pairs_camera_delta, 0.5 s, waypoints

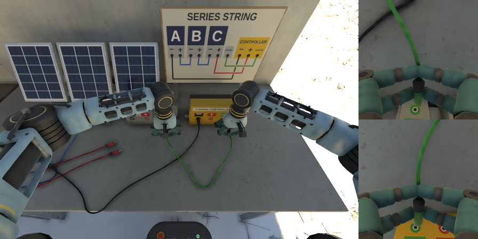R 210 60 625, 1 63 78, -100 5 -4, 0, tips 19 -5 107, 19 5 106, -19 12 107, -19 -12 107. L -53 64 622, 1 62 78, -100 6 -4, 0, tips 19 5 106, 19 -4 106, -19 -12 107, -19 12 108. Base. Head 0 51. Camera 1460, 0 -63 -78

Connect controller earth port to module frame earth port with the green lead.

R: position x=+3 y=+1 z=+35 rotation rx=-0.7 ry=+1.4 rz=+1.9 thumb thumb_x=+0 thumb_y=+15 thumb_z=-15 index index_x=+0 index_y=-21 index_z=-25 middle middle_x=+0 middle_y=-24 middle_z=-27 ring ring_x=+0 ring_y=+23 ring_z=-25 | L: position x=-2 y=-4 z=+41 rotation rx=+0.3 ry=+1.7 rz=+2.7 thumb thumb_x=+0 thumb_y=-15 thumb_z=-15 index index_x=+0 index_y=+21 index_z=-24 middle middle_x=+0 middle_y=+24 middle_z=-26 ring ring_x=+0 ring_y=-24 ring_z=-27 | base forward=+0 left=+0 turn_left=+0.0
